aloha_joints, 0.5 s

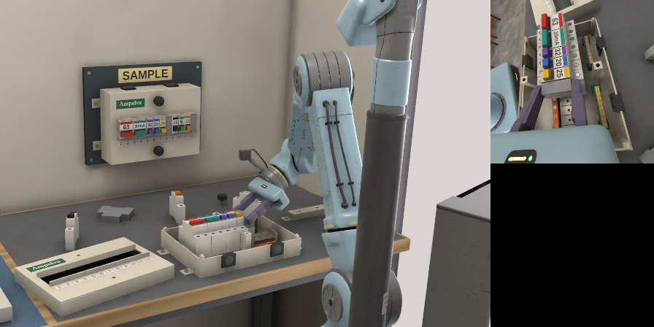R joints 25 25 -16 116 26 98 5, 451 -113 81, 23 80 -56, 96 -28 0, 44. Torso joints 393. Base. Camera -511 980 621, 63 -72 -28, -75 -66 4
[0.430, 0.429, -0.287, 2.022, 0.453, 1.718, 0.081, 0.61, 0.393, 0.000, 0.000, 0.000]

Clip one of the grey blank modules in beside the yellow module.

[0.427, 0.423, -0.288, 2.011, 0.448, 1.720, 0.092, 0.75, 0.393, 0.000, 0.000, 0.000]
